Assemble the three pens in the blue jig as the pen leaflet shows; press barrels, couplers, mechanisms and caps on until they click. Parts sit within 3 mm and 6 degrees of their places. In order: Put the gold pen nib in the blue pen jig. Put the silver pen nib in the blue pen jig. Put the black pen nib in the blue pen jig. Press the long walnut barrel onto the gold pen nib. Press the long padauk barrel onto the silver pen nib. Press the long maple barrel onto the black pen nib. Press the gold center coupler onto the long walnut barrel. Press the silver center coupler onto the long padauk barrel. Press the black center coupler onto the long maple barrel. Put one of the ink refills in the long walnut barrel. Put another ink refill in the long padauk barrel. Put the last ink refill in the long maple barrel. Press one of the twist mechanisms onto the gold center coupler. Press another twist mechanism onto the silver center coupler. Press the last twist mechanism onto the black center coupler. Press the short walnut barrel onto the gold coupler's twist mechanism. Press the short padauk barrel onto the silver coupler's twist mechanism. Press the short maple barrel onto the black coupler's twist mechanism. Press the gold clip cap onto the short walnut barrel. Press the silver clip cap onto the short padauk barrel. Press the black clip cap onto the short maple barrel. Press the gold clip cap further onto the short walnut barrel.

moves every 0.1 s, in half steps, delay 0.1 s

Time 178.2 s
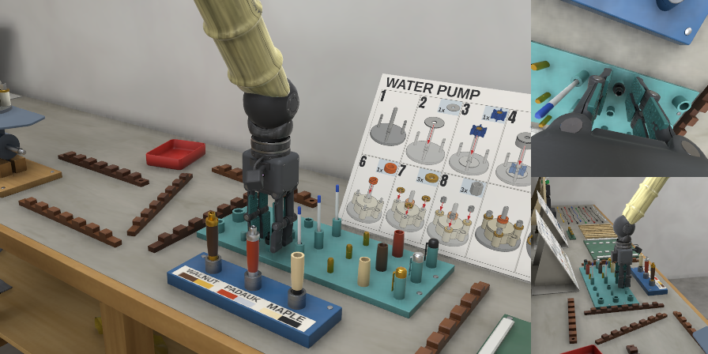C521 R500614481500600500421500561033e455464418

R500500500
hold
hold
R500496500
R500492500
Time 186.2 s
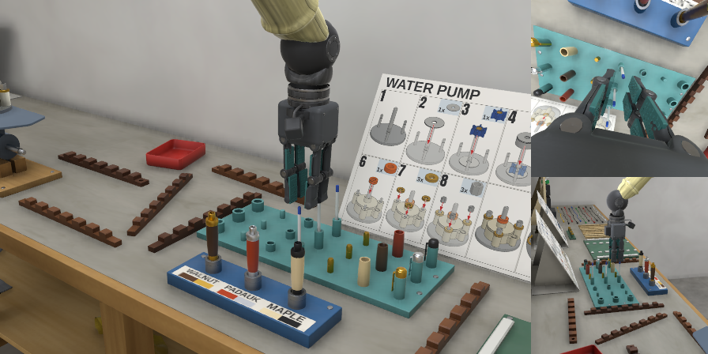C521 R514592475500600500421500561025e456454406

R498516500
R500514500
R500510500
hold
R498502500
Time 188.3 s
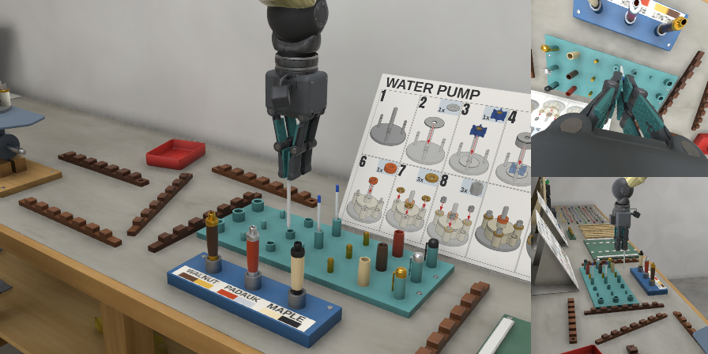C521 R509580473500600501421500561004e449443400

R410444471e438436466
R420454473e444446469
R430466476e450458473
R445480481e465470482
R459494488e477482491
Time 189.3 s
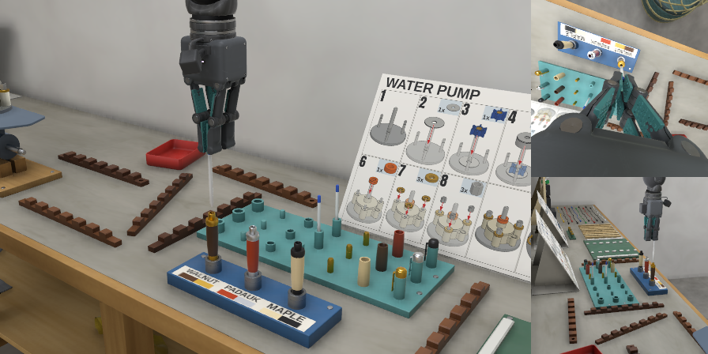C521 R480566464500600500421500561004e431426391

R498500500
hold
hold
hold
R500504500
R500508498
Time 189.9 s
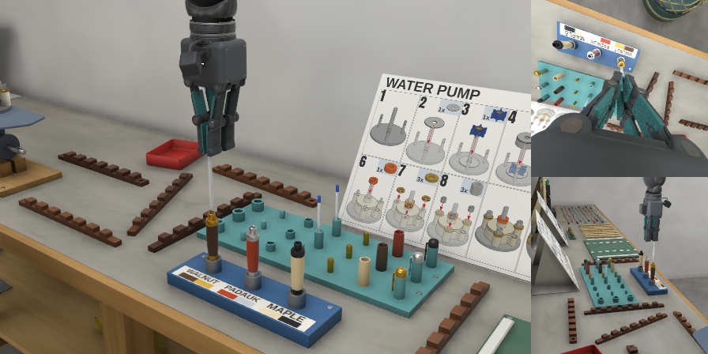C521 R479567463500600500421500561004e431426391

R500514498
R498518500
R498530500
R500544500
R500554500
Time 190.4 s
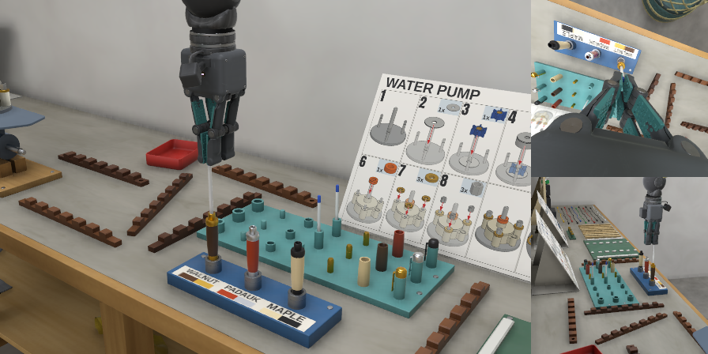C521 R479571463500600500421500561004e432428394

R500554500
R498552500
R498544500
R498536500
R500528500
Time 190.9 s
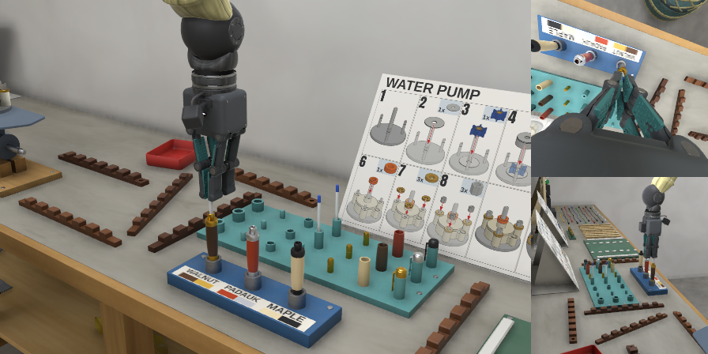C521 R479585463500600500421500561004e437434401

R498520500
R498510500
hold
R500500500
hold
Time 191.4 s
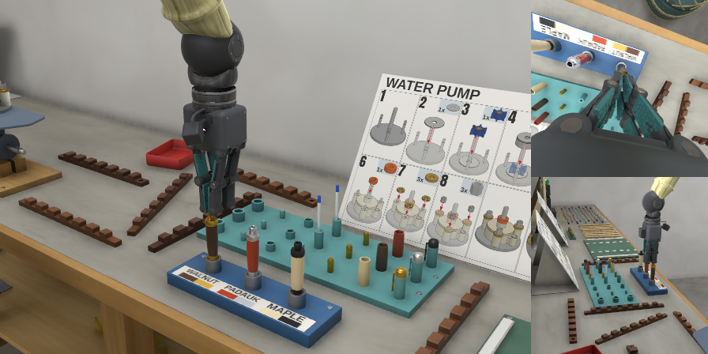C521 R479590463500600500421500561004e439437403

hold
hold
R500500500500500498510
R500500500500500500504
R498498500
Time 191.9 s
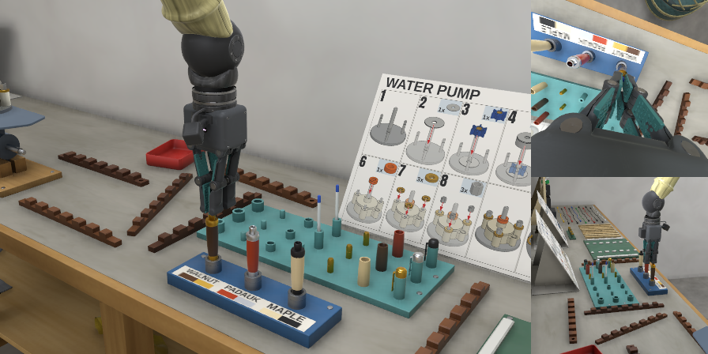C521 R479590463501600500421500561008e439437403

R500494500
R500488500
R498480500
R506478506500500498516
R521478511
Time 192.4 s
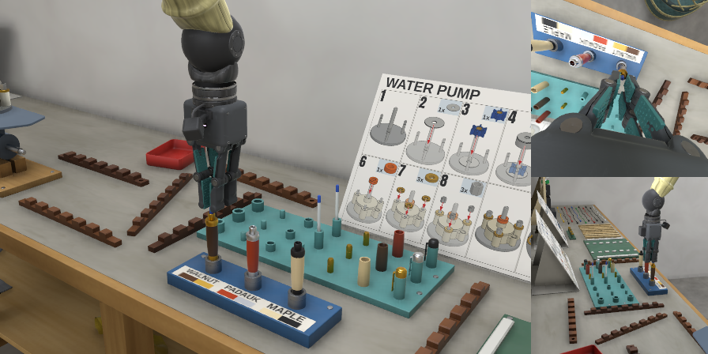C521 R479588463500600500421500561010e438435402

R541486522
R564492534
R581500543
R591502549e553552513
R593504552500500500500e555558515
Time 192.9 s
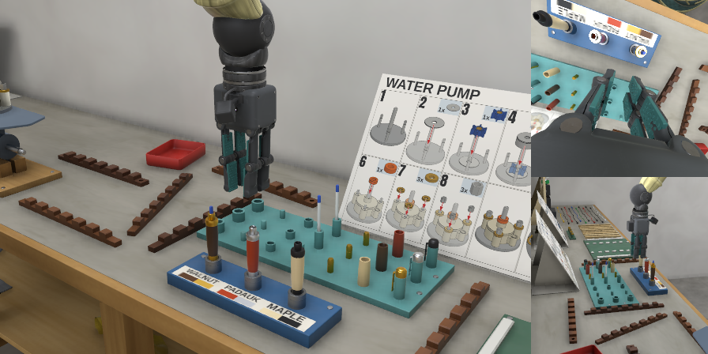C521 R493584470500600500421500561026e443440403

R595506550e549560521
R587508547
R575510542
R558512533
R543516523
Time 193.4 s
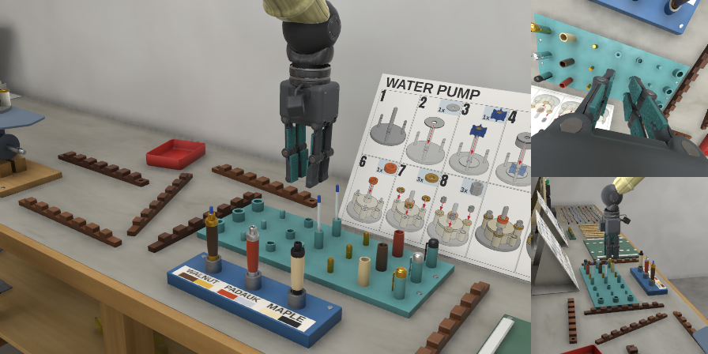C521 R516586483500600499421500561026e456456409

R525520513
R508520506
R500516502
R498510500
hold
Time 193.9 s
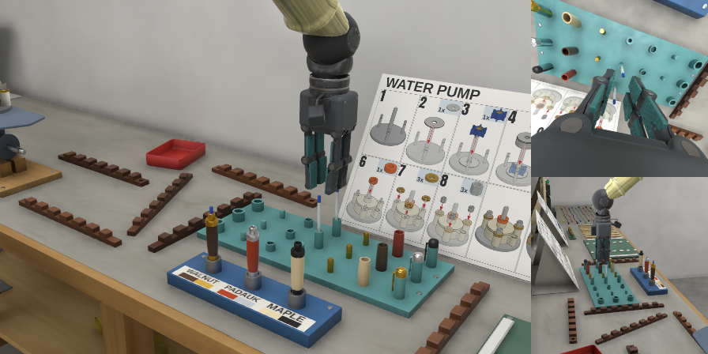C521 R523591487500600500421500561026e460463412

R500502498
hold
hold
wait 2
R498506500
R498512500
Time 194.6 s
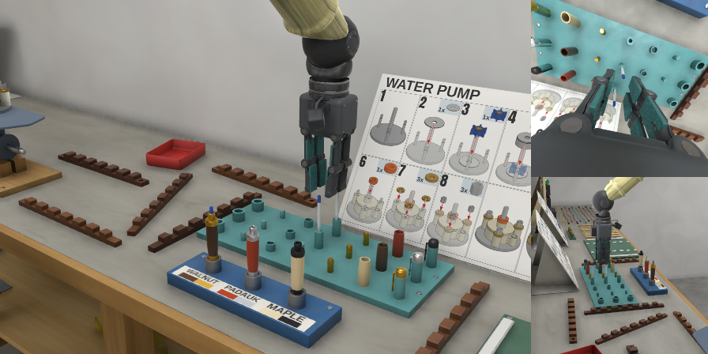C521 R523592486500600500421500561026e460464412

R500516502
R500514502
R500510500
hold
hold
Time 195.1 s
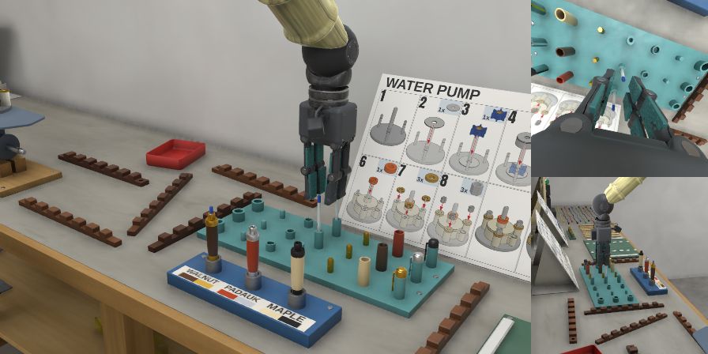C521 R523595486500600500421500561026e461466413

R498500500500500500474
hold
hold
hold
hold
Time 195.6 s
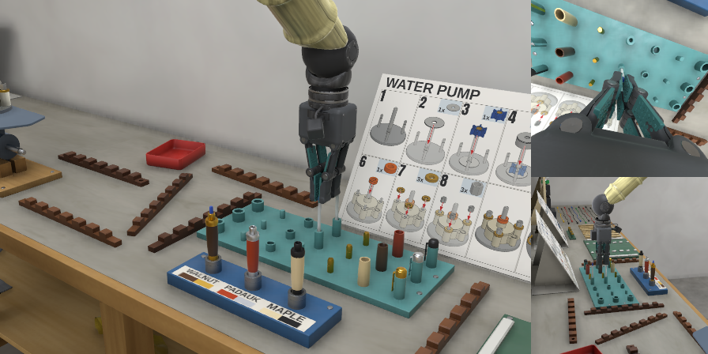C521 R523595486500600500421500561004e461466413

R500494500
R500488500
R500480500
R498474500
R500464500
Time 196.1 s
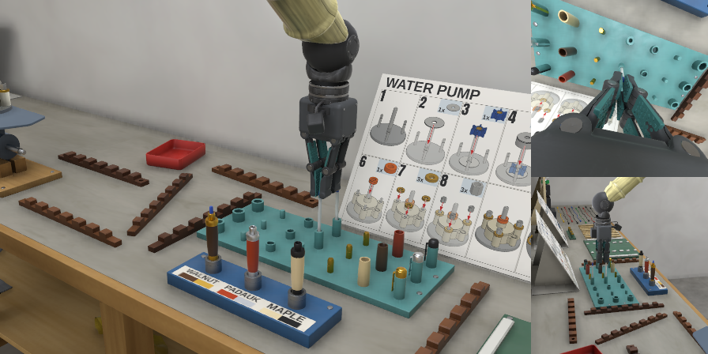C521 R523593486500600500421500561004e460464412

R498458498
R491454489
R481450477
R465446456
R452446439
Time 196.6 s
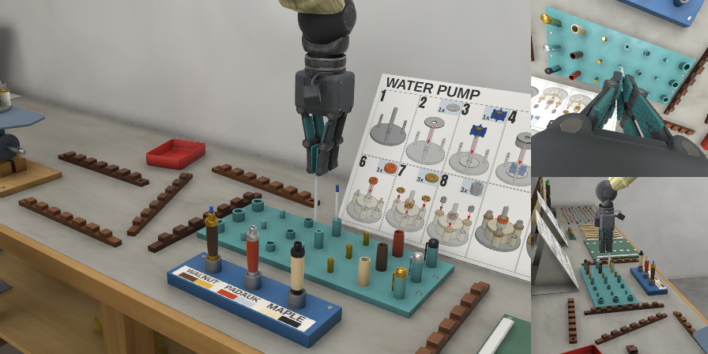C521 R520581483501600500421500561004e457456408

R444448429
R439452426
R439454426
R443458427e464440434
R450466435e468452440
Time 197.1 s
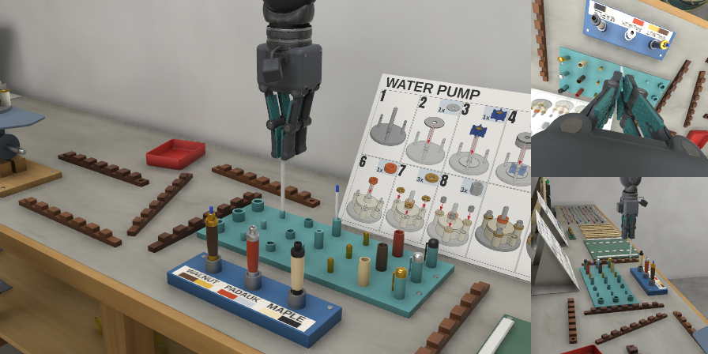C521 R505568463501600501421500561004e446436393

R457474445
R465488458
R474500472
R487512485
R498516494
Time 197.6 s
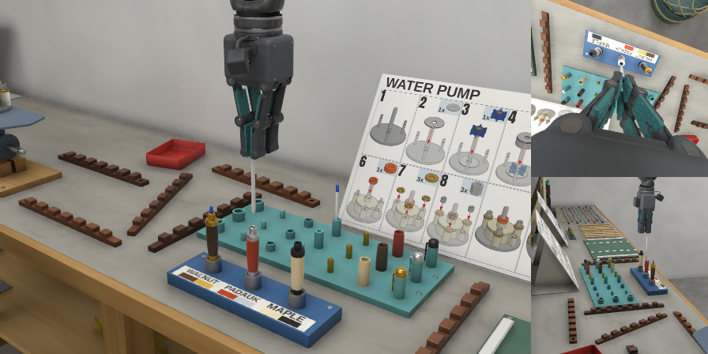C521 R495564451501600500421500561004e439427381

R500514500
R500508502
hold
hold
hold
hold
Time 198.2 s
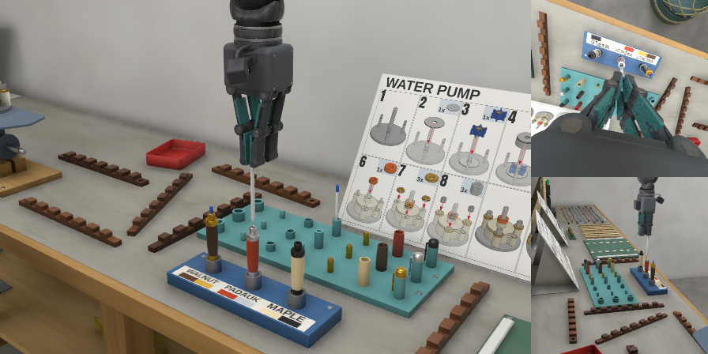C521 R495566451500600500421500561004e439428382

R498500500
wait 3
R500504500
R500508500
R498514500
R498518500
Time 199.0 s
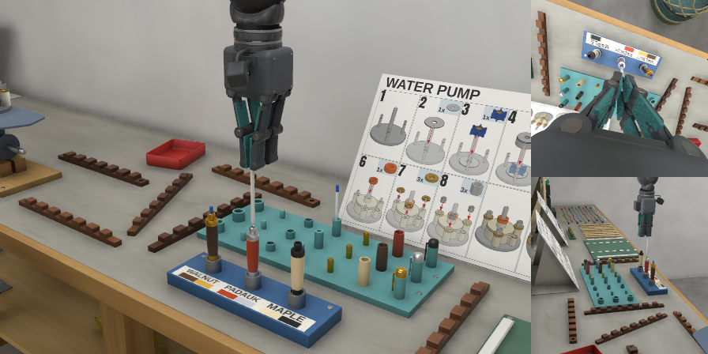C521 R495568451500600500421500561004e440428382

R498532500
R500544500502500500500
R500554500
R500554500
R498550500
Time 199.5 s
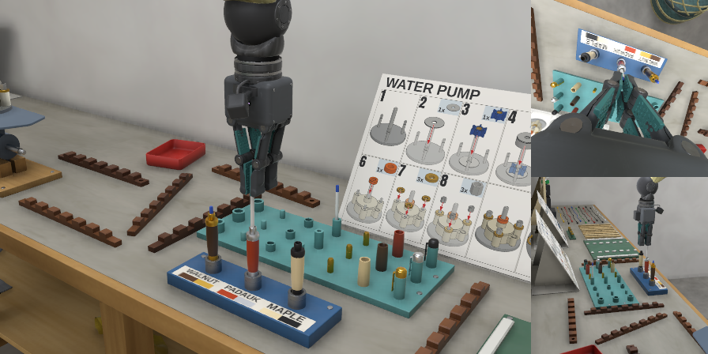C521 R495579451500600501421500561004e444432386

R498544500
R498536500
R500528500
R500518500
R498510500
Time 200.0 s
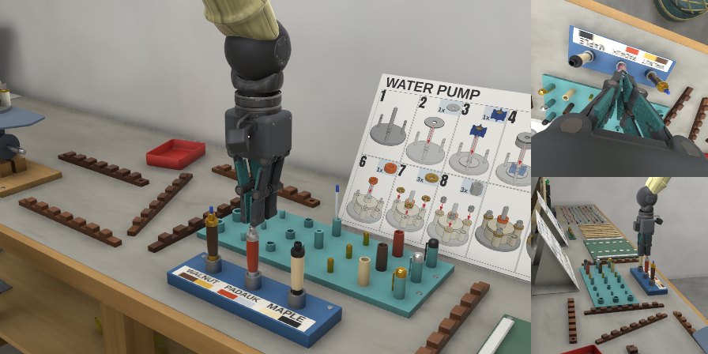C521 R495589451500600501421500561004e448438391

R498504500
hold
hold
R500500500500500500510
R500500500500500500504
R498498500
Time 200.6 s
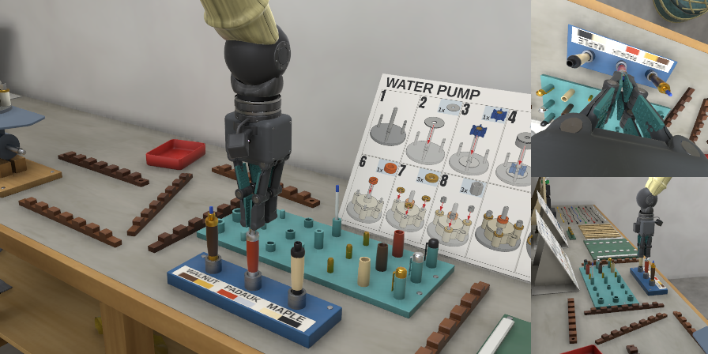C521 R495590451500600501421500561010e448438392

R498496500
R498490500
R500482500
R502478504500500500516
R511478515
